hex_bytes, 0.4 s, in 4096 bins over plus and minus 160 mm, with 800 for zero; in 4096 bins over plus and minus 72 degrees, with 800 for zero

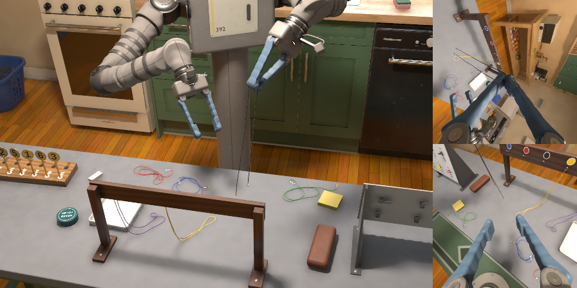R -76 911 1293, 33 69 -64, -89 0 -46, 50. L 60 690 1168, -61 59 -54, -44 -81 -39, 0. Camera 1965, -3 60 80, 100 5 0

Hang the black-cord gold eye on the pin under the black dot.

8D2623BDB80080080097F800800800800800800FFF
